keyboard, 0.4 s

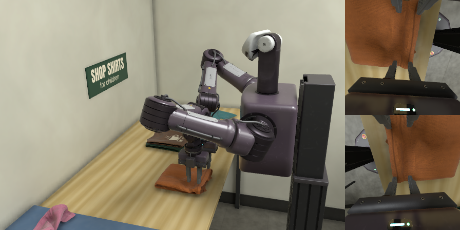R 109 699 1263, 0 100 0, -93 0 36, 30. L 59 699 1145, 0 100 0, 93 0 -37, 30. Base. Camera 1539, -1 35 94, 100 4 0

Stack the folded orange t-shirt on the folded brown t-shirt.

R> a30 f2 w11 L> a28 f3 w13
